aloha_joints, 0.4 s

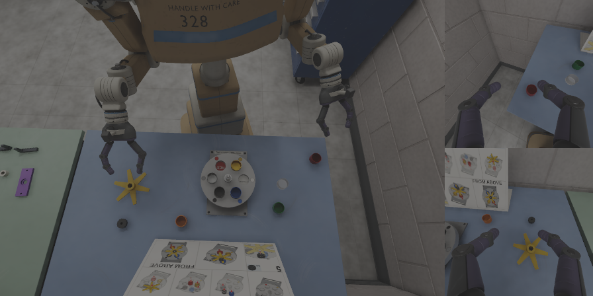R joints -15 -8 15 140 -3 -72 88, 384 -356 991, 77 -16 -62, -20 -98 0, 69, tips 0 -43 146, 0 42 147. L joints -19 6 2 136 8 -65 94, 387 345 967, 78 14 -62, 17 -98 0, 65, tips 0 41 146, 0 -40 147. Torso joints 586. Base. Camera 613 -104 1630, -34 8 -94, 22 98 0
[-0.337, 0.109, 0.043, 2.373, 0.143, -1.135, 1.641, 0.51, 0.000, 0.041, 0.146, 0.000, -0.040, 0.147, -0.258, -0.134, 0.254, 2.442, -0.061, -1.249, 1.534, 0.54, 0.000, -0.043, 0.146, 0.000, 0.042, 0.147, 0.586, 0.000, 0.000, 0.000]

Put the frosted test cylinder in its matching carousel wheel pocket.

[-0.196, 0.258, -0.019, 2.210, -0.354, -1.073, 2.069, 0.51, 0.000, 0.040, 0.146, 0.000, -0.040, 0.147, -0.259, -0.133, 0.253, 2.442, -0.061, -1.248, 1.534, 0.55, 0.000, -0.044, 0.146, 0.000, 0.043, 0.147, 0.586, 0.000, 0.000, 0.000]
